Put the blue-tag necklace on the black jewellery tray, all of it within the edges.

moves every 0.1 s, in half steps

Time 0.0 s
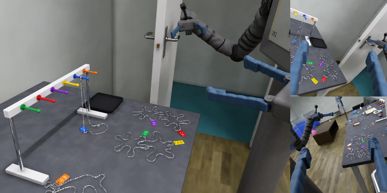C527 R551556520485507401404523516124e634589573 L551550380439507579572464559124e652598353

L500500500500500500460
L487502507496498498460
L470506517492496494460
L441512533482490486500
L414520546474486480460
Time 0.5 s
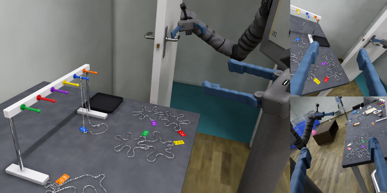C527 R551556520485507401404523516124e634589573 L546551382438512577570464562084e649597350

L394524556467482479500e406468427
L385526562464480476500e380456420
L381524563464480476500e358442419
L381524563463480474500e342426422
L381524560461478476500e327412436
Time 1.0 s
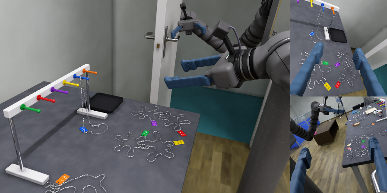C527 R551555520486507401404523516124e634589573 L523556394434540564556469577066e624588334

L381526560461478476500e316404457
L381526557461478476500e312404485
L381524557461478476500e311406516
L381524557461478476500e314406543
L383522559461478476500e325394555
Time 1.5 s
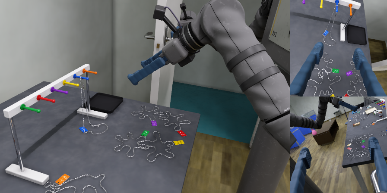C527 R551555520486507401404523516124e634589573 L497562408437568538538484591066e586569331

L390520555464480479500e345386558
L403516548468482480500e371386558
L421514538475486485500e401400552
L439510529481490488500e429418544
L461506520488492492500e455444531
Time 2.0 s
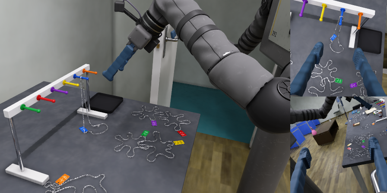C527 R551556520486507401404523516124e634589573 L479566417444581517527498596066e560548342

L480502510493496495500
L491502505
hold
hold
hold
L494518500e503500497
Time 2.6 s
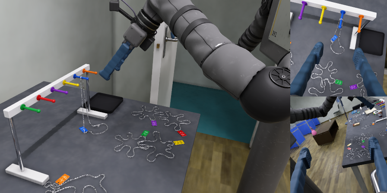C527 R551555520485507401404523516124e634589573 L477566417445582515526500597066e557544344

L489540502e505500493
L480570502e506498492
L474592505e505498490
L467606506e500498497
L459608508e497512511
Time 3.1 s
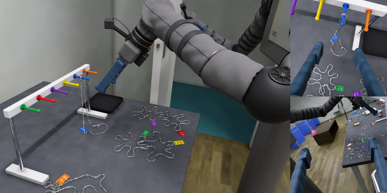C527 R551555520485507401404523516124e634589573 L474577418445582515526500597066e558544343

L447604510
L438598516
L436584518
L440570520e481524550
L451550518e480506540
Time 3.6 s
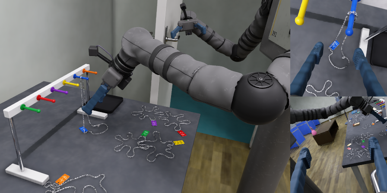C527 R551556520485507401404523516124e634589573 L461598421445582515526500597066e555550351

L461536514e485500530
L476520509
L487510504
hold
L499500499499500501460
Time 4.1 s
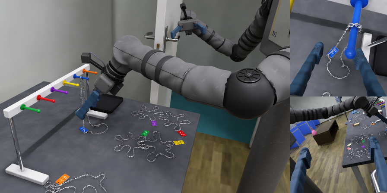C527 R551555520485507401404523516124e634589573 L456603423445582515526500597066e553550355

L500500500499500501460
L500500500500500500460
hold
L500500500500500500460
L500500500500500500460
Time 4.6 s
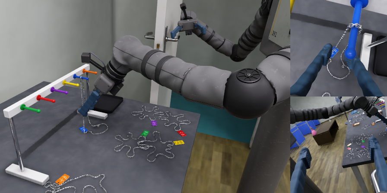C527 R551555520485507401404523516124e634589573 L456603422445582515526500597029e553550355

L501500501500500500474
hold
hold
L500500500
hold
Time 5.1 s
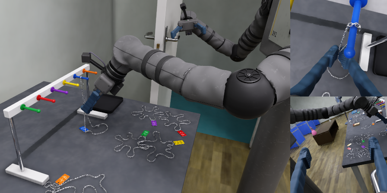C527 R551556520485507401404523516124e634589573 L456603423445582515526500597001e553550355

hold
hold
hold
L516490494
L535478487
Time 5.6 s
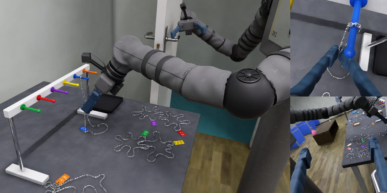C527 R551556520485507401404523516124e634589573 L457603423445582515526500597001e553550355

L559458478
L578442475
L582426474
L578412472
L562400479
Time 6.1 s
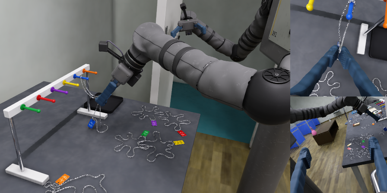C527 R551555520485507401404523516124e634589573 L471591418444581515526500597001e559544342

L546388485
L527380491
L513376496
L500376500
L491378502
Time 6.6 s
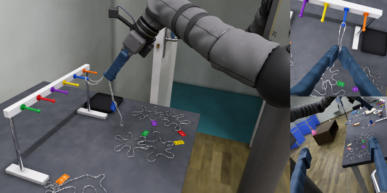C527 R551555520485507401404523516124e634589573 L477567416444582515526500597001e558532338

L488388505
L490402504
L493424504
L491444502
L494466503
